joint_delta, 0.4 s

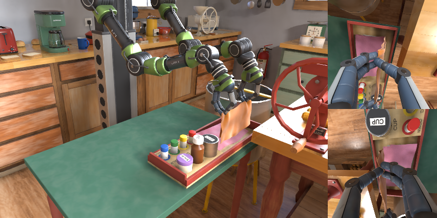R joints -13 36 75 -12 -62 -166, 759 -93 174, 16 0 -99, -99 1 -16, 0, tips 0 -6 141, 12 5 144, -12 5 143. L joints -12 44 63 -10 -66 -166, 771 88 176, 3 0 -100, 100 2 3, 0, tips 0 -10 139, 12 -18 146, -12 -17 146. Torso joints 601. Base. Camera 1215 -900 582, -64 65 -41, 71 71 2

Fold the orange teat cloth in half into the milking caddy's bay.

R505528397492586516500t500515492i500486493m500489494 L504537378490596515500t500489493i500517493m500517493 B500500500
